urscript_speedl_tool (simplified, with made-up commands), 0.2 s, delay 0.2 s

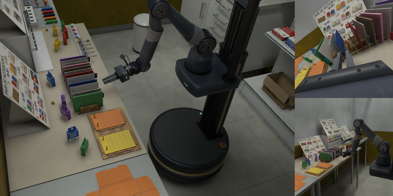R -147 1102 1303, -88 26 -40, -34 24 91, 14. Base. Camera 1182, 5 68 73, 100 -7 0

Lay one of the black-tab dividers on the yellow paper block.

speedl(in_tool([0.016, 0.063, 0.020, -0.07, 0.03, -0.39]), a=5)
rq_move(222)
set_base([0.000, 0.000, 0.00])
